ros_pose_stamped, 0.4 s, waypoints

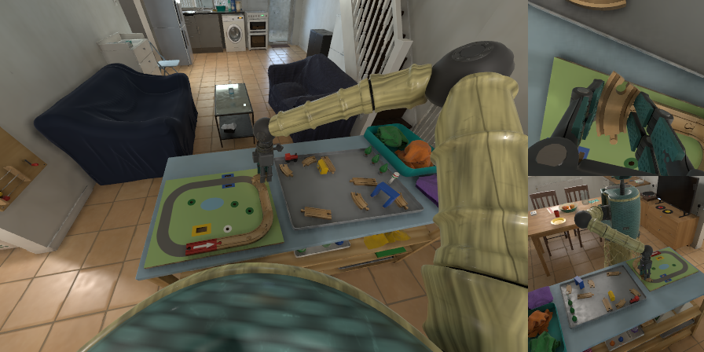R 671 52 80, 0 1 -100, -95 -31 0, 43. Base. Camera 129 6 661, 68 6 -74, 9 -100 0
pose: {position: {x: 0.6714, y: 0.0521, z: 0.0803}, orientation: {x: -0.811, y: 0.586, z: 0.003, w: 0.003}}
gripper: {position: 0.0428}
base: {forward: 0.0000, left: 0.0000, turn_left: 0.000}

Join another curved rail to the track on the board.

pose: {position: {x: 0.6841, y: 0.1035, z: 0.0790}, orientation: {x: -0.713, y: 0.701, z: 0.001, w: 0.003}}
gripper: {position: 0.0333}
base: {forward: 0.0001, left: 0.0000, turn_left: 0.000}
